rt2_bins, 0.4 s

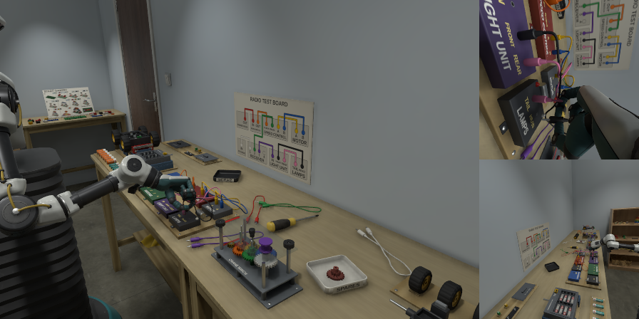R 468 -468 74, 24 -66 -71, 96 28 6, 0, tips 15 35 107, 24 55 108, 7 45 62, -10 44 56, -22 42 50. Base. Camera 78 -1322 533, 53 79 -31, 82 -57 -3

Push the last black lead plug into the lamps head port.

0 129 127 128 128 128 128 255 128 128 128 128 128 128 128 128 128 128 128 128 128 128 128 128 128 128
